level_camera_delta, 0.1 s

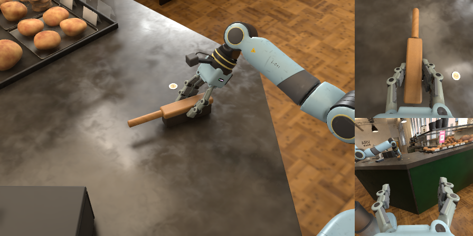R 611 751 1289, -91 7 -41, -40 13 91, 104. L 15 794 802, -56 78 -26, -42 0 91, 35. Camera 826, -1 72 69, 100 1 0

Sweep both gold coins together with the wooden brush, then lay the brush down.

R500500500500500500500 L483501540501496500465
